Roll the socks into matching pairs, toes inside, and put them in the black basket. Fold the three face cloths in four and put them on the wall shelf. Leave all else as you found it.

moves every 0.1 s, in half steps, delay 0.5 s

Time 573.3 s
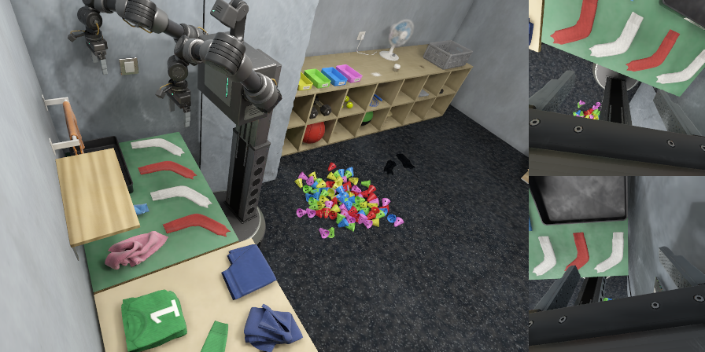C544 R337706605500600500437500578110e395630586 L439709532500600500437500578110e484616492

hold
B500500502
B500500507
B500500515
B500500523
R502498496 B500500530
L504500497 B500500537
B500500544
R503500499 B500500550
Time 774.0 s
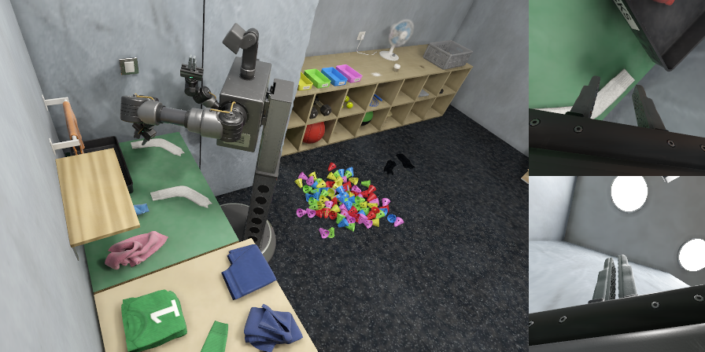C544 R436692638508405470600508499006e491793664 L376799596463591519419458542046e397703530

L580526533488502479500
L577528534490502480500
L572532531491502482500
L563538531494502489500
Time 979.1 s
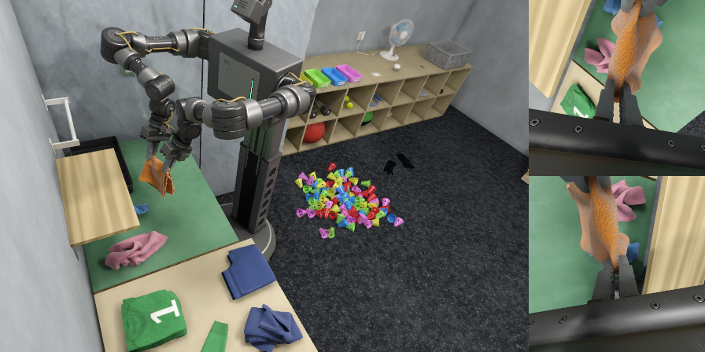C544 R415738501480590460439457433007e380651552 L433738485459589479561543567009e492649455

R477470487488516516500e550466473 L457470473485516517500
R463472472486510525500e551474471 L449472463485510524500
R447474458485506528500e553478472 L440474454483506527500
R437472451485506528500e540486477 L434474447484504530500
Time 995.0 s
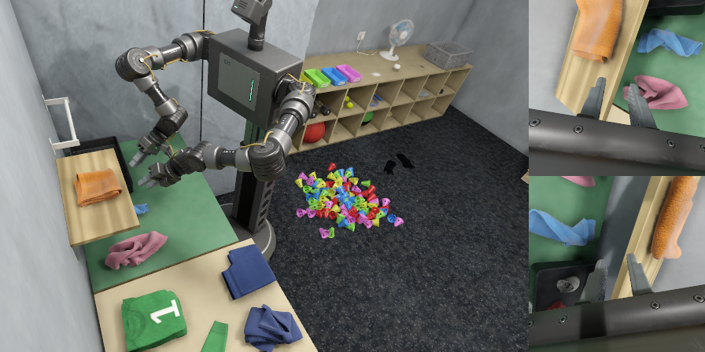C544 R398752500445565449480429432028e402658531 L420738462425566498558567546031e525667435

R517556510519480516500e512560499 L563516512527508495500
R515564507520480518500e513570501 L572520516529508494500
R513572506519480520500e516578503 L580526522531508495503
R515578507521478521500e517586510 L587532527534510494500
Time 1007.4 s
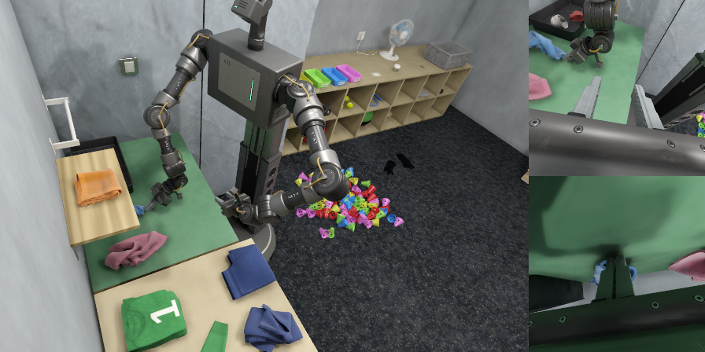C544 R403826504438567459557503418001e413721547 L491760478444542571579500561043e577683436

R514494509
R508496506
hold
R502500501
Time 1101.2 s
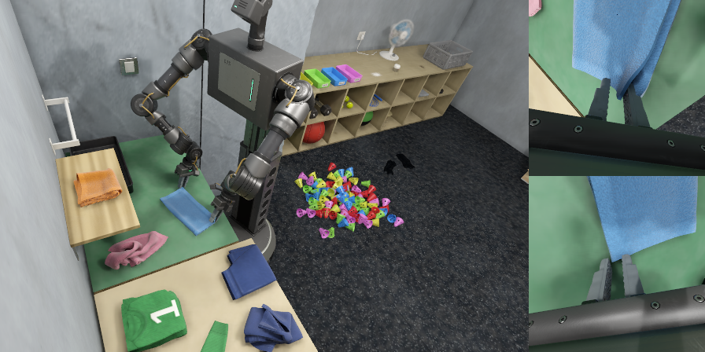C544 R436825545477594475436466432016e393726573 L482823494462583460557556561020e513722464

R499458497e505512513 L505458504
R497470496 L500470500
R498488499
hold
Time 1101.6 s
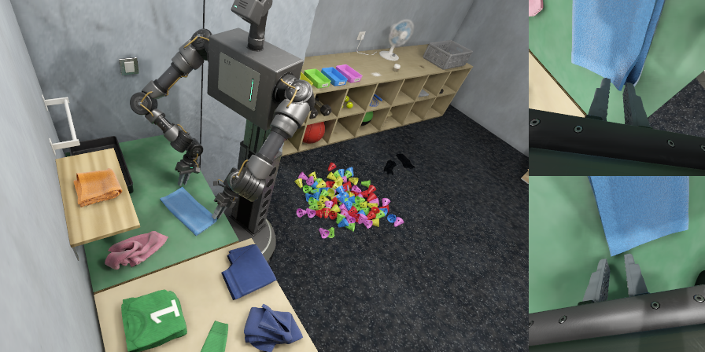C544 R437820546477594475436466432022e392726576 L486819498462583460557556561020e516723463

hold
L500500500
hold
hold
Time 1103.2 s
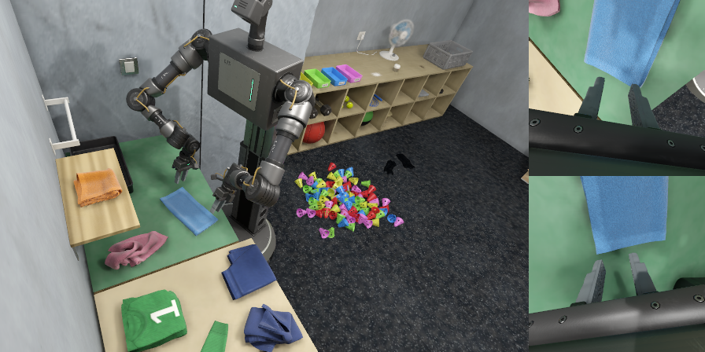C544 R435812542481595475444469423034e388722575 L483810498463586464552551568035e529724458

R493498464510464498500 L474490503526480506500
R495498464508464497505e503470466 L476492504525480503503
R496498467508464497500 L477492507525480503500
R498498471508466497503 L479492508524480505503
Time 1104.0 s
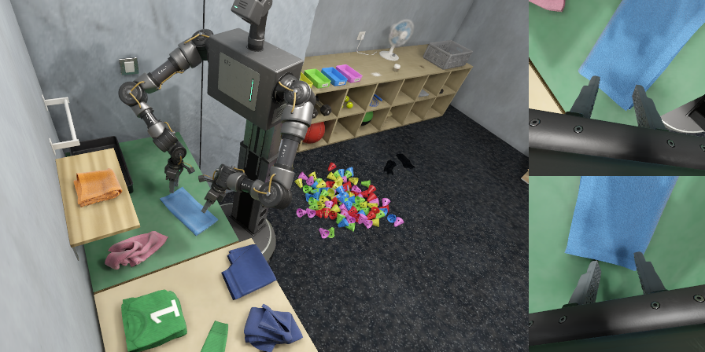C544 R431811527496598482488481403047e385710564 L473807499465593485527525593047e541729459

R515502478505474498500 L492502516505470494500
R515502478506474496504 L492506518505466494500
R516502474508472497500 L491506520505466494500
R517502473507472499505 L493508521506464492503e464524540
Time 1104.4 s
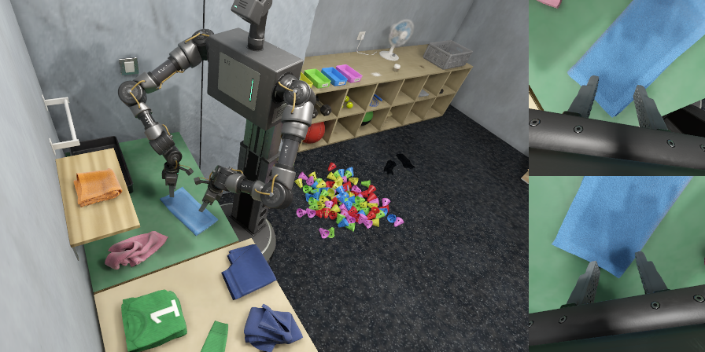C544 R431811521501599487509487401050e387706558 L469806501464593496513510599050e543730460

R520504472507472499500 L492508523506464492500
R519504474506472496500 L490510526506462492500
R516506474506474496500 L488512525506464492500
R516506474505474498503 L487512527506464492503
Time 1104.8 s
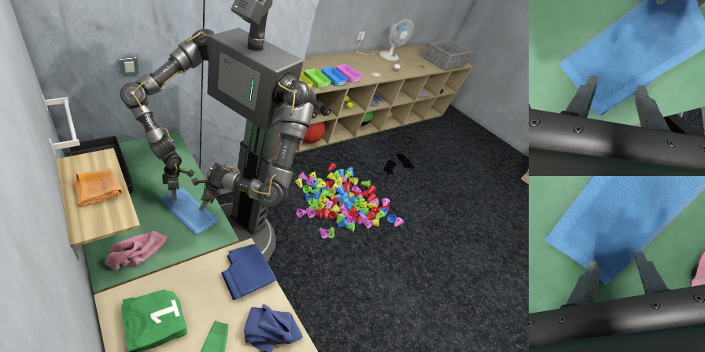C544 R434811517505600492527491404050e391704552 L468806504468594494493504600053e539734465

R516506474505476498500 L489512524504466491500
R516506474505476498500 L491512524503466493500
R514506475505478498500 L492514523505468494500
R513508477505480498503 L492516523505472494503
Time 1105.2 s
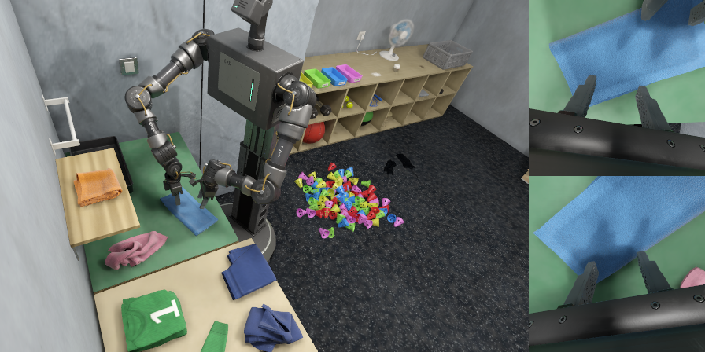C544 R438812511508600498545495411055e397703545 L466808508475596491469501595056e533739473

R511508481504482500500 L492516518504476495500
R511510485504484500500e535514487 L492514518503478495500e481504522
R510510489503488499500 L496516514502482496500e486502516
R507510490503492499503 L494516513502486496500
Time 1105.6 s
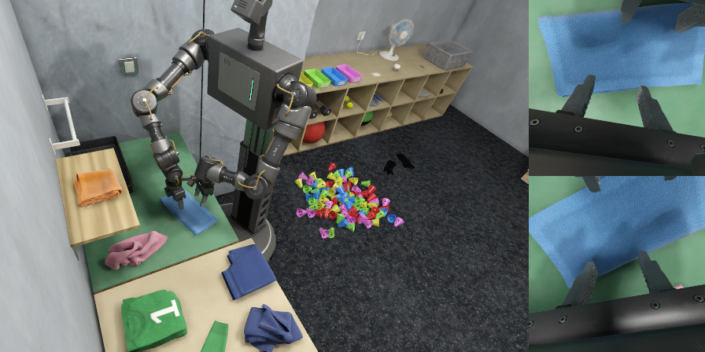C544 R441813506509599504560497420058e405703539 L463810513482598489447500585059e526743484

R502510492500494500500 L498518508501490498500
R504514497 L498518504502496501503
R502522501500498500500 L500524500502498501500
R500528500 L500530500500500500500
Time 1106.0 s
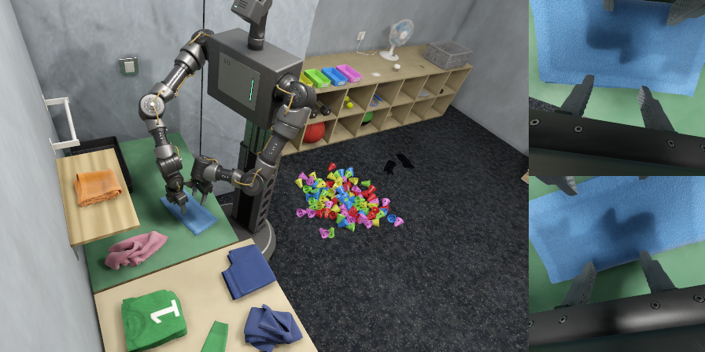C544 R443815502509599508570499428061e413704535 L462814517488599490433500574062e522745490

R501532498 L500534500
R500534500e527534508 L500534500
R500530500e524532509 L500528500
R499522502 L500520500
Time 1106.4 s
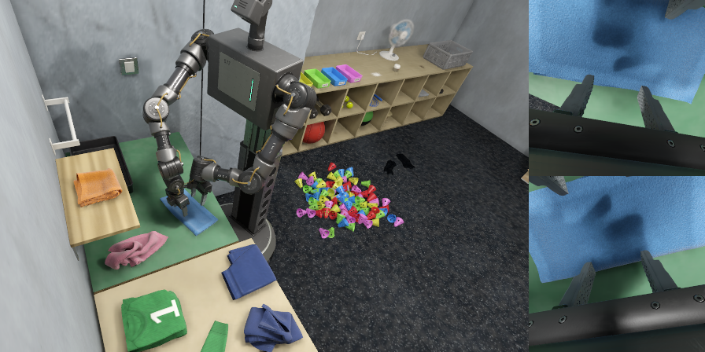C544 R444817501510599509573499432064e416706534 L461817519490599490427500569063e521745492

R500512500 L500510500502500501497
hold
L500502500500500500500
hold
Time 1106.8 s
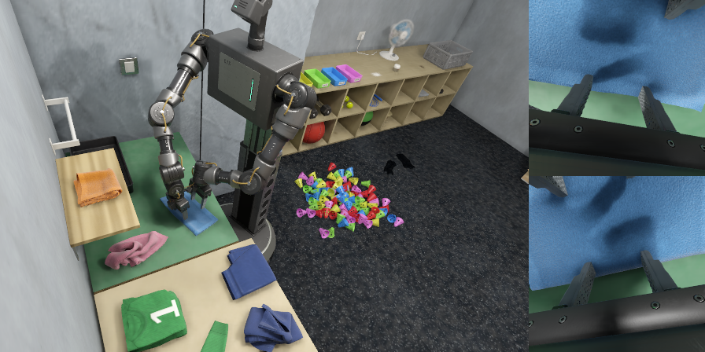C544 R445822500510599510573500432064e421711535 L461823519491599490427500569065e521745490

R500500500500500500490 L500502500500500500493
R500500500500500500490
hold
hold
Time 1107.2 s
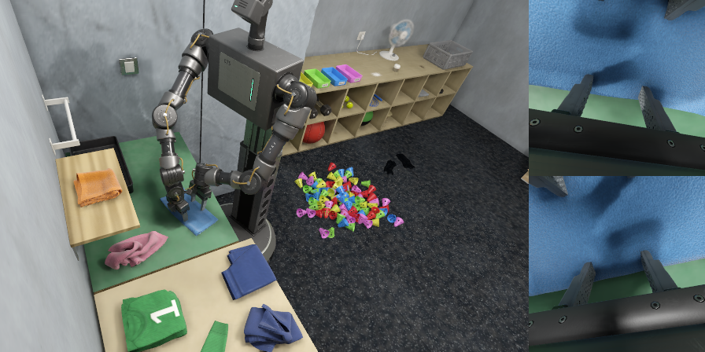C544 R445826501510599510573500432064e424714536 L461826519490599490427500569062e522745490

R498502499500500500492 L500502500500500500491
hold
hold
R500500500
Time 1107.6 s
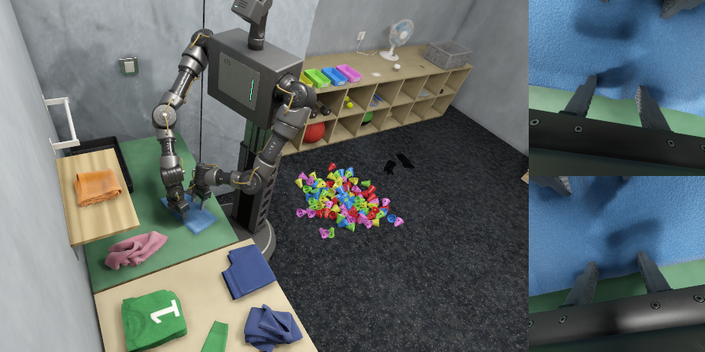C544 R445826501510599510573500432054e424714536 L461826519490599490427500569055e522745490

R500500500500500500492 L500502500500500500493
hold
hold
hold
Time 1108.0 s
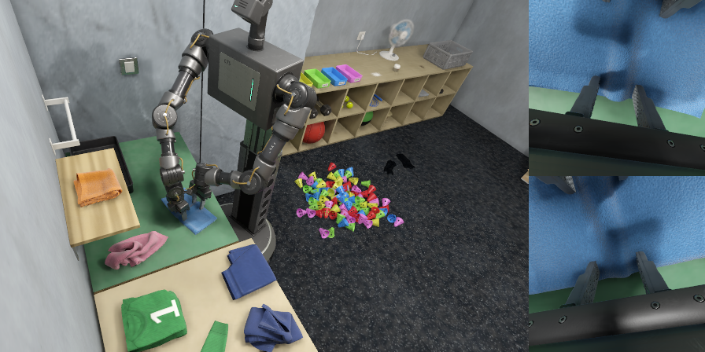C544 R444826500510599510573500432046e424714536 L461826519490599490427500569046e522745490

R500502500500500500492 L500502500500500500490
L500502500500500500490
hold
hold
R500500500500500500492 L500502500500500500493
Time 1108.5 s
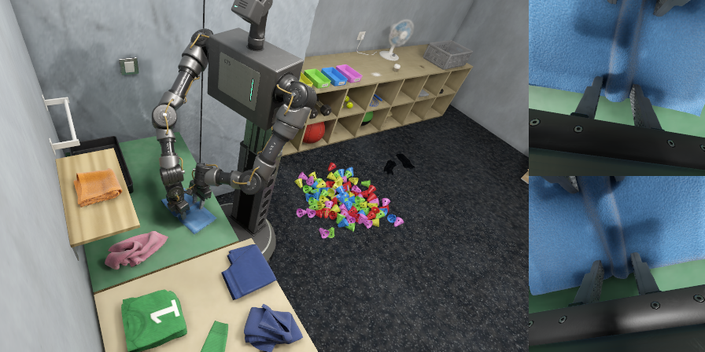C544 R444826500510599510573500432038e423714536 L461826519490599490427500569040e522745490

hold
hold
hold
R500502500500500500490 L500502500500498500490
R500502500500500500490 L500502500500498500490
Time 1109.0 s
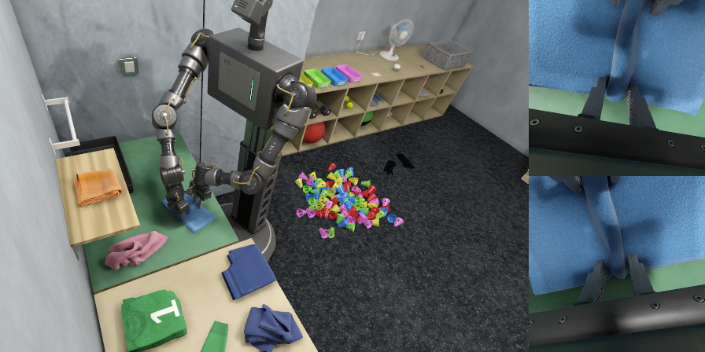C544 R444826501510599510573500432031e424714536 L461826519490599490427500569030e522745490

hold
hold
R500502500502500501493 L502502501500500500492
R500502500502500501493 L502502501500500500492
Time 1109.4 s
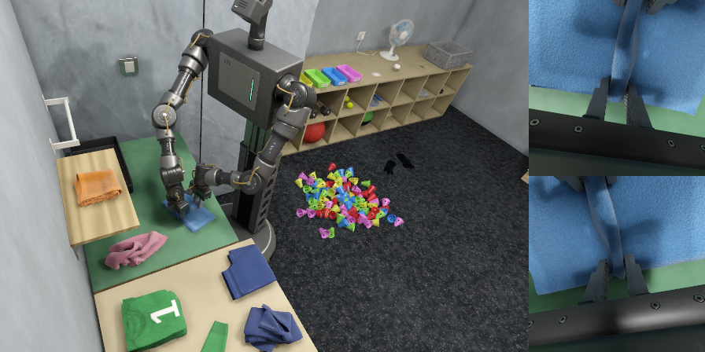C544 R444826501510599510573500432016e423714536 L461826519490599490427500569017e522745490

R500500500500500500495 L502502501500500500495
R498500499500500500495 L499502502500502500495
R498502499500500500495 L499502502501502498495
hold
hold
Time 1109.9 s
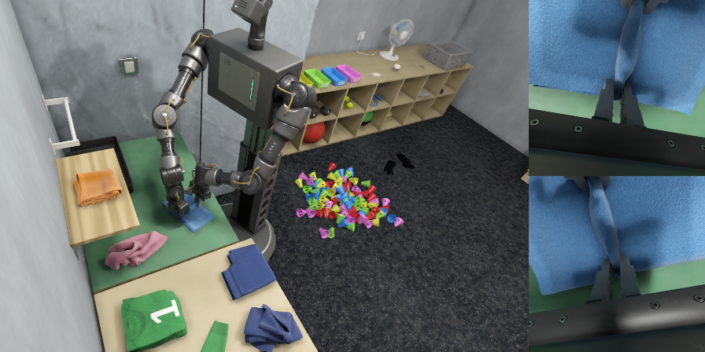C544 R445826501510599510573500432010e424714536 L461826518490599490427500568010e522745490

L502502501500500500500
hold
hold
R500496500 L502496501
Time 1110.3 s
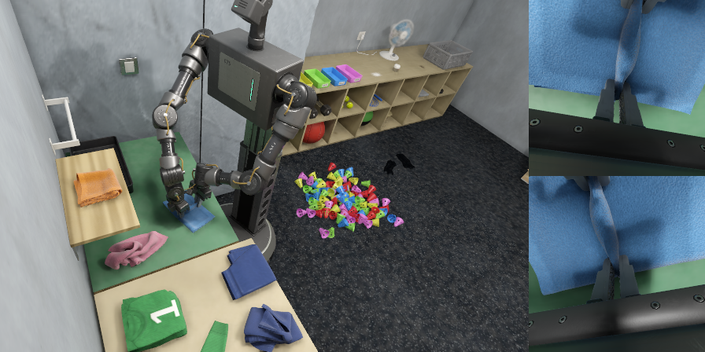C544 R445826501510599510573500432009e424714535 L461826518490599490427500569009e522745490

R498488499500502500500 L502490501
R498478499 L502478501500502500500
R498468499500502500500 L502470501500504500500
R500460500500504500500 L502460501500504500500e494500504
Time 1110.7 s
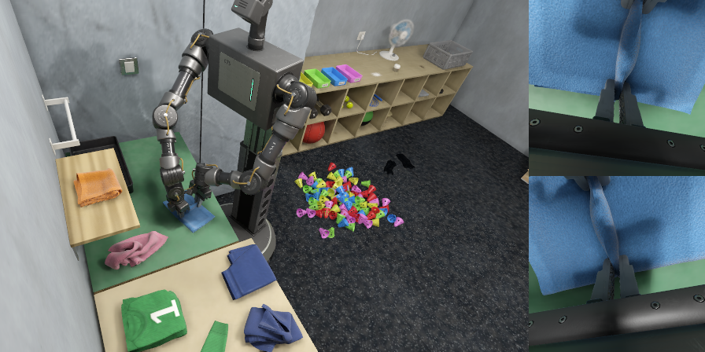C544 R445826501510599510573500432009e424714535 L461826518490599490427500569009e522745490

R497456501500504500500 L503458499501506498500
R497456501500506500500 L501456498500506500500e482492500
R496456498500506500500 L501456498500508500500e457464465
R498460499500510500500 L504460495500510500500e440440439
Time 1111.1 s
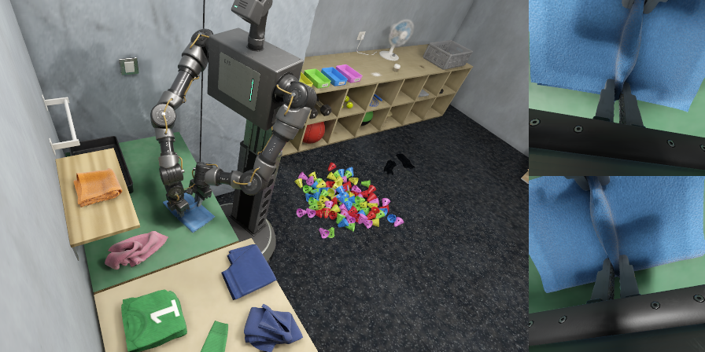C544 R444824500510599510572500431009e422713535 L461824518490599490427500569009e522745490

R497460501500514500500 L507462490499514497500e441432433
R496460503500518500500 L510462487502518496500e456438442
R496458503500522500500 L510460487501522498500e468444450
R499458502500526500500 L511460485501526498500e478448452
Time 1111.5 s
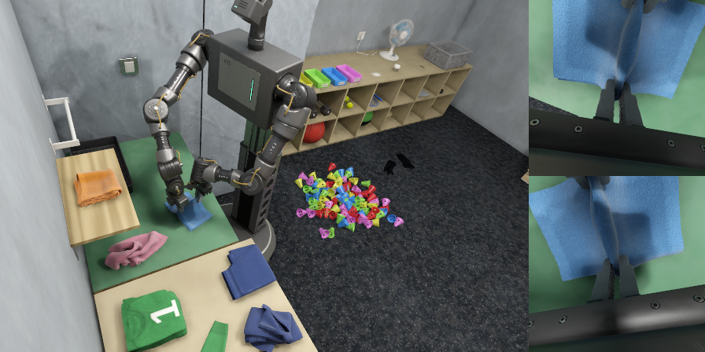C544 R444816501510599510570500429009e415708535 L462816518489599491430499571009e521745490

R499458502502528501500 L511458485501528498500e484452455
R498456499500526500500 L510456483500528500500e483450457
R496456498498526499500 L509454480498526499500e482446458
R496452494494526499500 L509454476494524499500e473436463
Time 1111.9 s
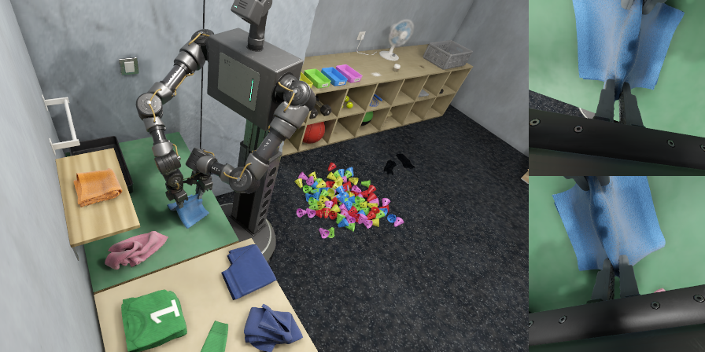C544 R444808501511599509564500423009e409703536 L462808517488599491436499577009e511733478

R496452489492524498500 L506452472492524498500e465428466
R496450485489524499500 L504450469490524498500e461418466
R495448482489524499500 L502448463490524498500e462410469
R493446477489524499500 L501446456490524498500e465400471
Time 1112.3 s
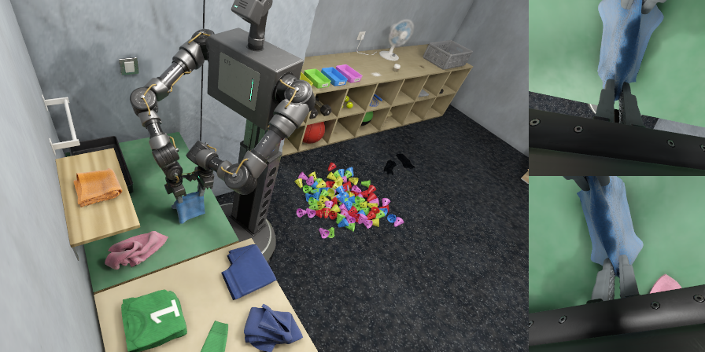C544 R444799501512599507550500413008e404700538 L465799514487599493451499587009e507723469

R492446474490524498500 L500446453488524497500e469398472
R491446472490526498500 L497444450488526497500e473394478
R490444469489526499500 L492442450488526497500e476388480
R490444469487526499500 L491442449489526499500e484390486
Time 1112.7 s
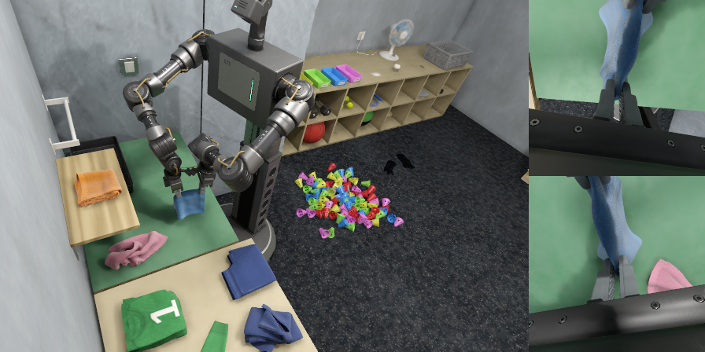C544 R443790499513599500535495406008e398696541 L466790508486599491465504594009e501709462

R488442468487526499500 L490442447489526499500e495398487
R488442470487526499500 L488444446487526499500
R488444468487526499500 L487444448488526497500
R488444470487526499500 L486444449487526499500
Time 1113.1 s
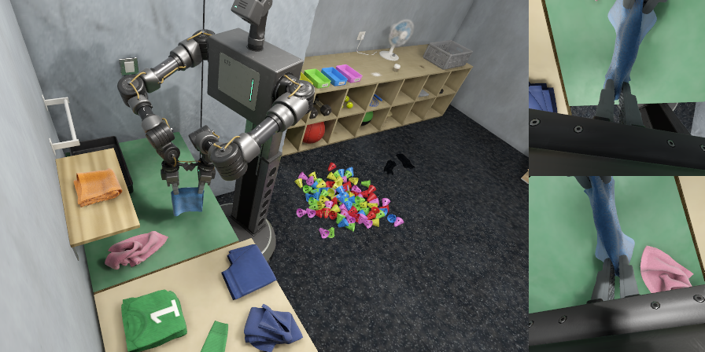C544 R441779494513599491519488402008e393691542 L466779499485598485481512598009e495689456

R487444472487526499500 L484444449487526499500
R485448475489526499500 L482446454487526499500
R484448477489526499500 L480446458487526499500
R482450481488526501500e492458498 L480448462488526501500
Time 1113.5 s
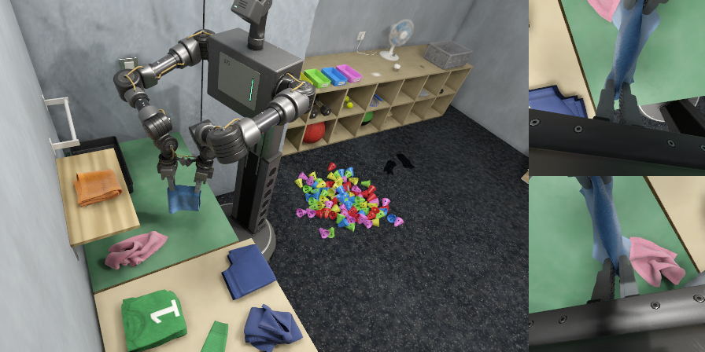C544 R439767488511597481502480402008e390685543 L464767488483597481499519598009e494669453

R483450483488526503500e496446494 L478452466488526503500
R484450486487528505500e500442491 L476452467489526506500
R484450486489528506500e503442488 L475450468488526507500
R484452488489528506500e509440486 L474450470488528507500
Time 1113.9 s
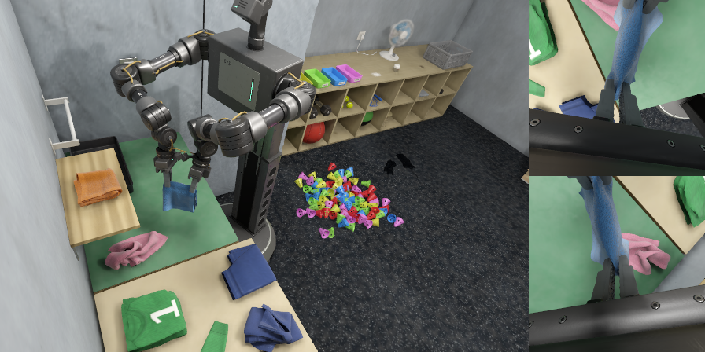C544 R436756482508595471485473405008e388680544 L461756478481595476516527595009e498659449

R484452488488528507500e517436483 L472450469486528507500
R483452490488528507500e521430483 L470454470488528507500
R481452489489528506500e522430486 L468454470488526507500
R479454488489528506500e526430486 L468454470488526507500e534490485
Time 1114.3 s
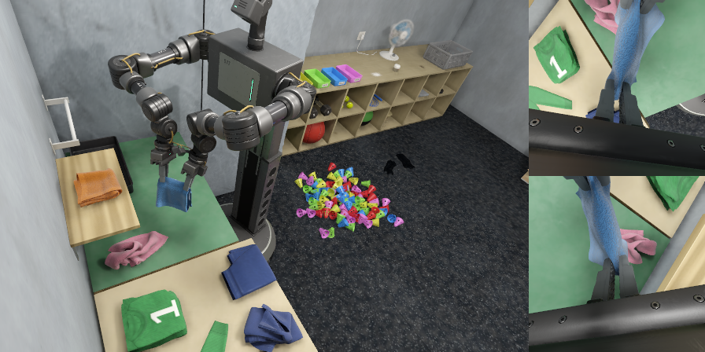C544 R433746479500593463469465412008e387670543 L456746471475593473532535588009e503651447

R480456486489526506500e531432486 L466454469488526507500
R478460485489526508500e533436487 L467460467490526507500
R478460485490524507500e533450487 L465460466490524507500
R475462482489522508500e535452487 L464462463489522508500
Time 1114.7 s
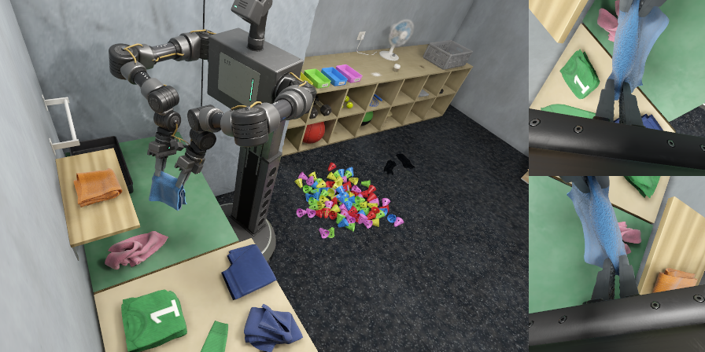C544 R430737476489589456455456422008e390658540 L451737465465589471546544578009e509645445

R471460478489520510500e536450490 L460462462488520512500
R466460469487518514500 L457460456487518514500
R464460463487518514500 L456460453489516515500
R464462459489516515500e522496486 L455462450489516515500
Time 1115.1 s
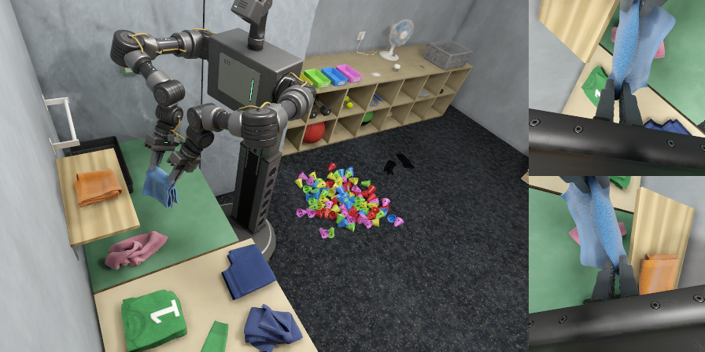C544 R425728474477585453444449435008e396644537 L444728458456585471556551565009e516642442

R460464457490516513500e519500487 L453466449490516513500
R459470456490514513500e519502487 L452470451490514513500
R458474458490512511500e518500489 L450474455490512511500
R456480462491510509500e513502491 L451482459491510509500
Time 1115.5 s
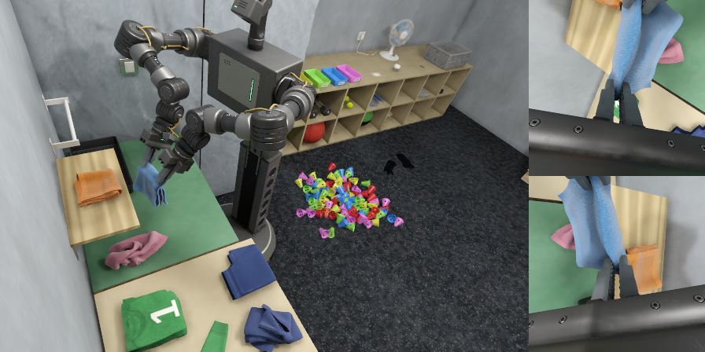C544 R420720469465580451440441447008e402635535 L436720451446580472560559553009e522642439

R457488465492508507500 L449488463494508508500
R453496467495508506500 L446496464495506506500
R449500467495506506500 L442502464495506506500
R445504466495506506500 L440504463495506506500e464516512
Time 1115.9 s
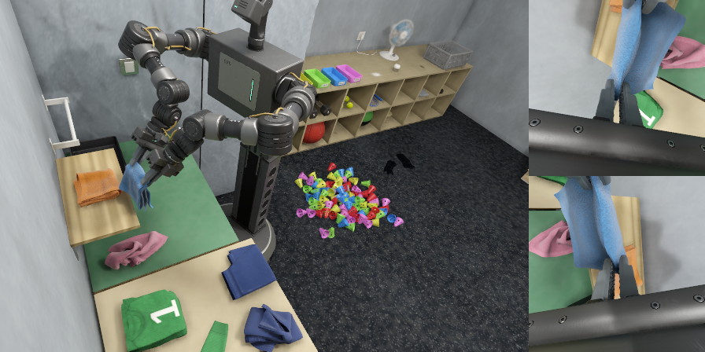C544 R412713461453573450440432457008e406635533 L427713440437573473560568543009e526644437

R442506464496506505500 L440504463497506505500
R444504465496506505500 L442502464497504505500
R446502468496504505500 L445504468497504505500
R455504473 L451504473496504505500
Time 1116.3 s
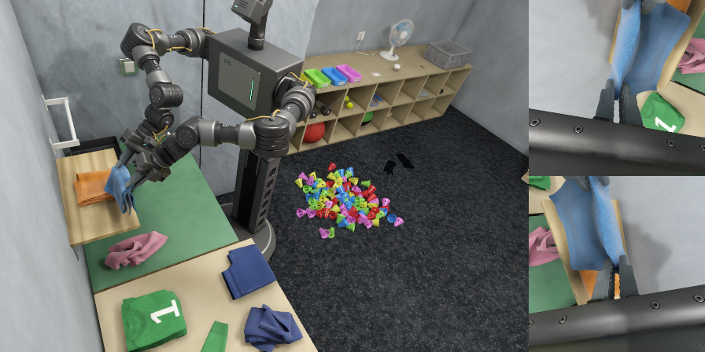C544 R404710453447568450441428463008e408636531 L417711432432568474558572537009e523646438

R462504478498502504500 L460504477496504503500
R470504484e508508493 L471502482
R481502489496502503500 L481502489
R492498494 L492500494499500502500
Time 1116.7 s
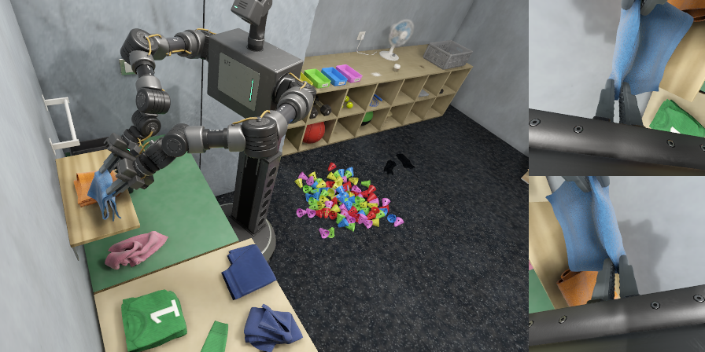C544 R392711446443566451442425467008e408640530 L405712425429566475558575534009e515650441

L498498499
hold
hold
hold
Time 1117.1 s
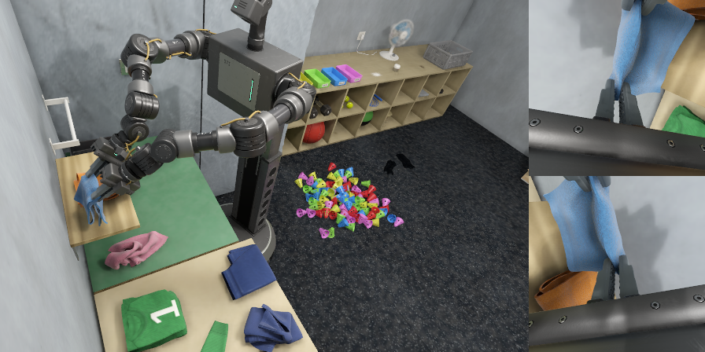C544 R384713441441564452443424468008e409644529 L396713420427564476557576531009e507654444

hold
hold
hold
hold
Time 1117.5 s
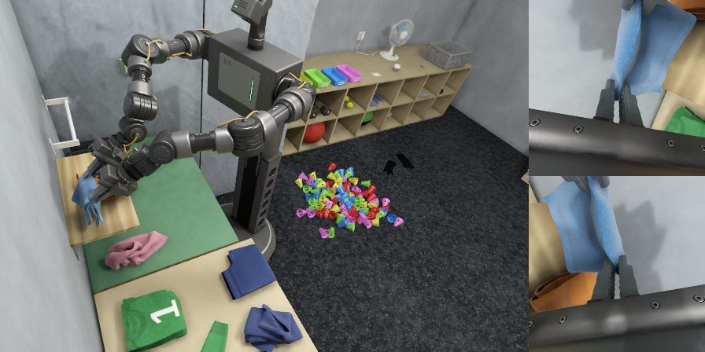C544 R383713440440564451444423469008e409644528 L395713419427564476557576531009e506654445

hold
hold
hold
hold
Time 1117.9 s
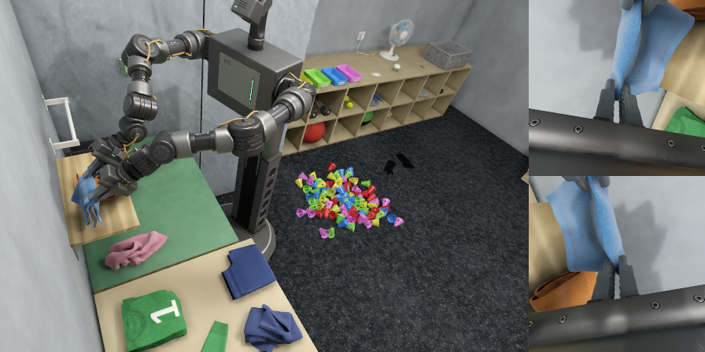C544 R383713440440564451444423469008e409644528 L395713419427564476557576531009e506654445

hold
hold
hold
hold
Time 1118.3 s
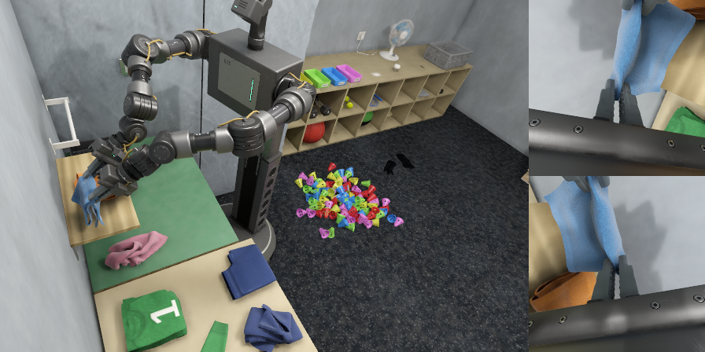C544 R383713440440564451444423469008e409644528 L395713419427564476557576531009e506654444

hold
R489502495498500504500 L491502496498500504500
R478504490497500505500 L478504490496500505500
R464510483495500506500 L464510483495500506500
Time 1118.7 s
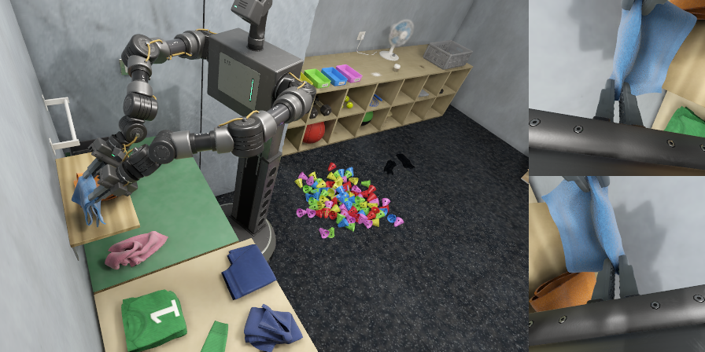C544 R383713440440564451444423469008e409644528 L395713419427564476557576531009e506654444

R456512480494502508500 L456514482494500508500
R457516482494502508500 L457518482496500509500
R469518486497500507500 L467516485497500507500
R479520488e497532496 L479520488497500505500
